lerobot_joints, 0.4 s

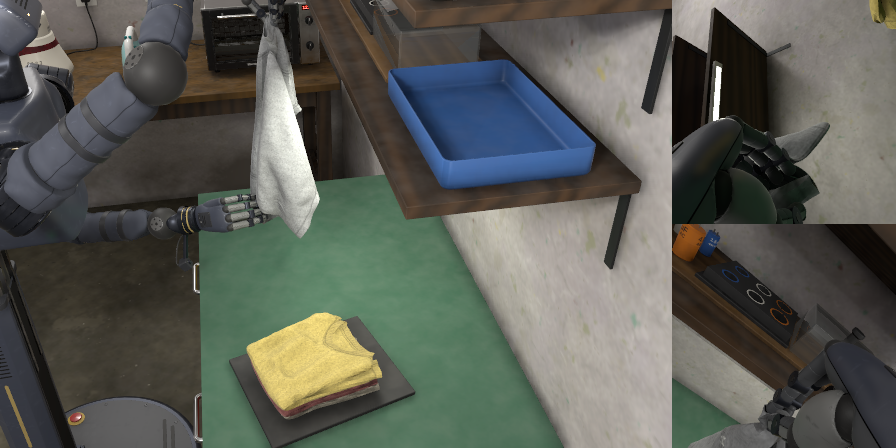R joints 127 9 -76 79 70 -96 66, 547 32 1428, 31 0 -95, 95 1 31, 0, tips 15 37 125, 21 49 125, 7 49 126, -13 47 122, -28 49 109. L joints -17 -2 -26 114 24 5 -99, 487 28 983, 97 22 -5, -22 87 -45, 26, tips 15 -26 124, 21 -66 125, 4 -66 125, -12 -64 122, -28 -66 109. Torso joints 748. Base. Camera 387 -1309 1856, 17 81 -56, 98 -22 -2
{"right_j1.pos": 126.8, "right_j2.pos": 9.1, "right_j3.pos": -76.2, "right_j4.pos": 78.8, "right_j5.pos": 70.3, "right_j6.pos": -96.4, "right_j7.pos": 65.7, "right_grip.pos": 0, "right_thumb_x.pos": 14.7, "right_thumb_y.pos": 37.4, "right_thumb_z.pos": 124.6, "right_index_x.pos": 21.3, "right_index_y.pos": 49.3, "right_index_z.pos": 125.3, "right_middle_x.pos": 6.6, "right_middle_y.pos": 49.4, "right_middle_z.pos": 126.3, "right_ring_x.pos": -12.6, "right_ring_y.pos": 47.0, "right_ring_z.pos": 121.7, "right_little_x.pos": -27.6, "right_little_y.pos": 49.1, "right_little_z.pos": 109.0, "left_j1.pos": -17.1, "left_j2.pos": -1.6, "left_j3.pos": -26.1, "left_j4.pos": 114.4, "left_j5.pos": 23.5, "left_j6.pos": 4.5, "left_j7.pos": -99.3, "left_grip.pos": 27, "left_thumb_x.pos": 14.8, "left_thumb_y.pos": -25.5, "left_thumb_z.pos": 123.9, "left_index_x.pos": 21.2, "left_index_y.pos": -66.2, "left_index_z.pos": 125.1, "left_middle_x.pos": 4.2, "left_middle_y.pos": -65.9, "left_middle_z.pos": 125.0, "left_ring_x.pos": -12.4, "left_ring_y.pos": -64.5, "left_ring_z.pos": 121.7, "left_little_x.pos": -27.8, "left_little_y.pos": -66.4, "left_little_z.pos": 109.3, "t1.pos": 747.5, "forward.pos": 0.0, "left.pos": 0.0, "turn_left.pos": 0.0}

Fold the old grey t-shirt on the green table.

{"right_j1.pos": 126.8, "right_j2.pos": 9.1, "right_j3.pos": -76.2, "right_j4.pos": 78.7, "right_j5.pos": 70.3, "right_j6.pos": -96.5, "right_j7.pos": 65.7, "right_grip.pos": 0, "right_thumb_x.pos": 18.7, "right_thumb_y.pos": 69.9, "right_thumb_z.pos": 109.1, "right_index_x.pos": 18.9, "right_index_y.pos": 31.0, "right_index_z.pos": 116.3, "right_middle_x.pos": 4.9, "right_middle_y.pos": 39.5, "right_middle_z.pos": 120.3, "right_ring_x.pos": -12.6, "right_ring_y.pos": 46.5, "right_ring_z.pos": 121.6, "right_little_x.pos": -27.5, "right_little_y.pos": 49.1, "right_little_z.pos": 108.9, "left_j1.pos": -17.1, "left_j2.pos": -1.6, "left_j3.pos": -26.1, "left_j4.pos": 114.4, "left_j5.pos": 23.5, "left_j6.pos": 4.5, "left_j7.pos": -99.4, "left_grip.pos": 15, "left_thumb_x.pos": 14.9, "left_thumb_y.pos": -31.3, "left_thumb_z.pos": 124.0, "left_index_x.pos": 21.2, "left_index_y.pos": -59.7, "left_index_z.pos": 125.2, "left_middle_x.pos": 4.2, "left_middle_y.pos": -59.4, "left_middle_z.pos": 125.0, "left_ring_x.pos": -12.5, "left_ring_y.pos": -56.4, "left_ring_z.pos": 121.8, "left_little_x.pos": -27.9, "left_little_y.pos": -58.2, "left_little_z.pos": 109.3, "t1.pos": 747.5, "forward.pos": 0.0, "left.pos": 0.0, "turn_left.pos": 0.0}
